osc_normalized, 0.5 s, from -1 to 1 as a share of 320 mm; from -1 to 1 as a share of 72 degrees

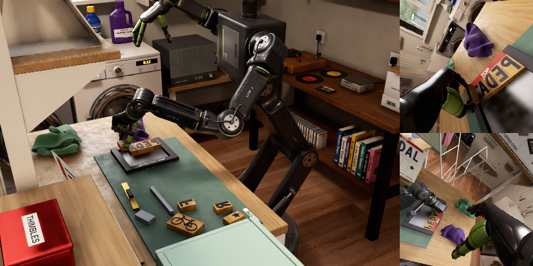R 424 52 398, 0 0 -100, 100 0 0, 96, tips 15 -12 123, 21 106 124, 4 106 125, -13 107 122, -28 104 102. L 581 145 73, 32 2 -95, -13 99 -3, 29, tips 15 -16 124, 15 -76 125, 6 -45 63, -10 -43 56, -22 -42 51. Base. Camera 790 1551 788, -30 -84 -44, -94 34 -2

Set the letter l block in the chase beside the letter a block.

[0.000, 0.000, 0.000, 0.000, 0.000, 0.000, -1.00, 0.000, 0.000, 0.000, 0.000, 0.000, 0.000, 0.000, 0.000, 0.000, 0.000, 0.000, 0.000, 0.000, 0.000, 0.000, -0.009, 0.002, -0.048, -0.010, -0.003, 0.000, 0.71, 0.000, 0.000, 0.000, 0.000, 0.000, 0.000, 0.000, 0.000, 0.000, 0.000, 0.000, 0.000, 0.000, 0.000, 0.000, 0.000, 0.000, 0.000]
